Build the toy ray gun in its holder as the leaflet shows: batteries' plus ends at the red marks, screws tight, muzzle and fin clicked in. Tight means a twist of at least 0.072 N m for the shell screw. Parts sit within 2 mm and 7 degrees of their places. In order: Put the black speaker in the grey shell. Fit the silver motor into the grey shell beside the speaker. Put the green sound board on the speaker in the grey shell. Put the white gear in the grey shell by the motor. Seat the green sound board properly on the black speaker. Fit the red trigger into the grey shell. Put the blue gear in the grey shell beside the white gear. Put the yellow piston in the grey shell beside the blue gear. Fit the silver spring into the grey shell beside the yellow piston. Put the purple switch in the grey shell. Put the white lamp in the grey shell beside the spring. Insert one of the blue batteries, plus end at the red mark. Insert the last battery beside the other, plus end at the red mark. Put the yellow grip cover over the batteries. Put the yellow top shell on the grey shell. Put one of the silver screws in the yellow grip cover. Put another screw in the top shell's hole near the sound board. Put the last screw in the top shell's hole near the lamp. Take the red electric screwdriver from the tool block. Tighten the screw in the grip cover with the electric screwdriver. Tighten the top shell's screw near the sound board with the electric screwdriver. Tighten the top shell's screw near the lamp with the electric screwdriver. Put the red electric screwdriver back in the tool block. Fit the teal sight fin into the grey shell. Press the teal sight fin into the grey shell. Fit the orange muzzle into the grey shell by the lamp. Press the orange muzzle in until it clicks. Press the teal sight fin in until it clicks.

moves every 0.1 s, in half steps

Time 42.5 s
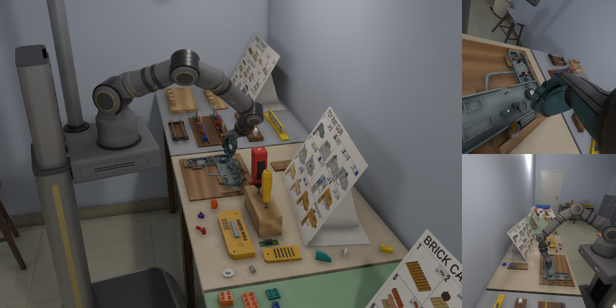C528 R498712652500600500434500575002t513533603i520549605m505547605e464615606

Rt500501501i500496500m500496500
Rt500503500i500495500m500496500
Rt500503500i500495500m500496500
Rt500502500i500499500m500499500
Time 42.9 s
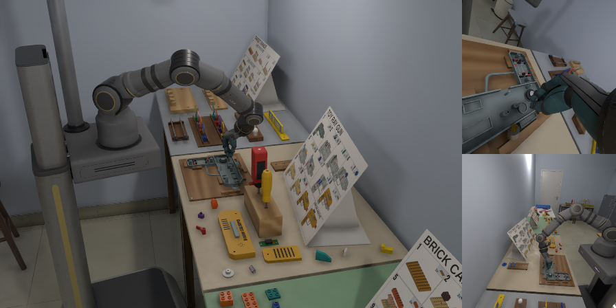C528 R497712652500600500434500575000t513535604i520544606m505543605e464615606

Rt500501500i500502500
Rt500492501i500512502m500498497
Rt500481503i500526503m499489480
Rt500464501i496535500m499490467
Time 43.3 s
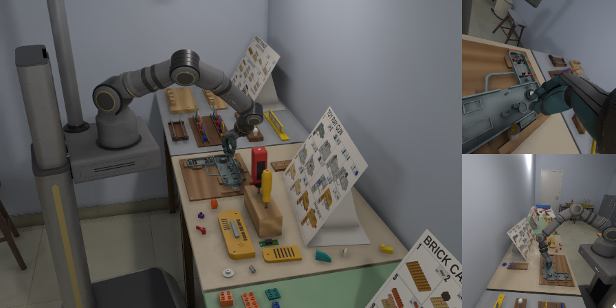C528 R497712652500600500434500575006t513528606i520555608m505539600e464615606

Rt501467499i496530498m500497463
Rt500473496i496522495m501502478
Rt500484496i495512496
Rm501502497
